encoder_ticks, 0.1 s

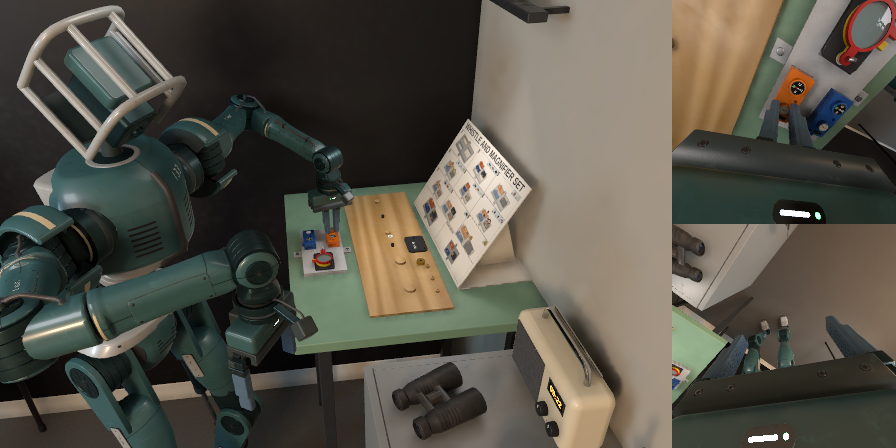R joints 111 43 -97 89 -75 98 -133, 495 -223 260, 0 0 -100, 0 -100 0, 110. L joints 98 110 -115 123 79 -77 -29, 252 470 42, 0 -1 -100, -69 -73 0, 14. Torso joints 465. Base. Camera 871 -718 904, -38 75 -54, 90 43 -4
3306,2534,950,3062,1194,3160,530,110,3165,3299,745,3445,2943,1170,1721,14,465,0,0,2048

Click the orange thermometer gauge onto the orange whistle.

3305,2534,950,3062,1194,3159,530,110,3165,3299,747,3446,2943,1168,1722,0,465,0,0,2048
